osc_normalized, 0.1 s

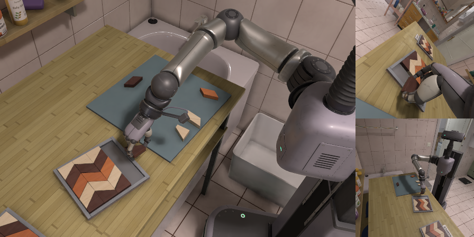R 497 39 866, 1 1 -100, 58 82 2, 26, tips 12 13 104, 12 65 105, 5 38 52, -8 35 47. Base. Camera 350 564 1618, 6 -66 -75, -98 -18 8

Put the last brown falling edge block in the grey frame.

[-0.009, 0.064, -0.026, 0.000, -0.005, -0.017, 0.74, 0.000, 0.000, 0.000, 0.000, 0.000, 0.000, 0.000, 0.000, 0.000, 0.000, 0.000, 0.000, 0.000, 0.000, 0.000]
